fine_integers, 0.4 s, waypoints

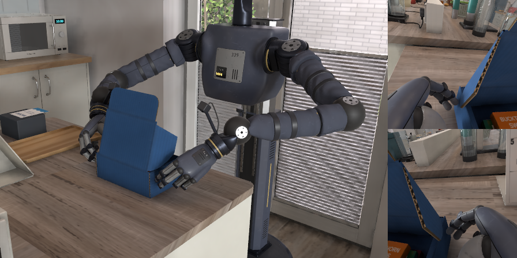R 639 -69 920, 5 70 -71, 100 -7 -1, 39, tips 14 20 124, 24 74 125, 6 74 125, -10 40 66, -22 39 60. L 627 172 919, 12 -69 -71, -99 -17 0, 39, tips 15 -20 124, 24 -74 125, 6 -74 125, -10 -40 66, -21 -39 60. Base. Camera 1328 833 1379, -73 -60 -32, -64 77 2
63916,-6906,91997,-18360,-17025,-7502,3903,1443,1961,12440,2389,7362,12526,582,7365,12529,-984,4046,6629,-2154,3916,5973,62669,17171,91914,19313,-16280,7913,3852,1467,-2044,12405,2417,-7402,12543,626,-7392,12540,-972,-4032,6605,-2094,-3934,6009,0,0,0

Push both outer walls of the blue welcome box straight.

63902,-8442,92460,-18313,-17034,-7666,3993,1890,1955,12508,2480,7531,12610,579,7360,12532,-988,4048,6647,-2134,3926,5975,62792,18677,92623,19101,-16476,7942,4066,1934,-1920,12427,2504,-7419,12607,660,-7308,12562,-976,-4040,6555,-2075,-3943,6014,3,1,0
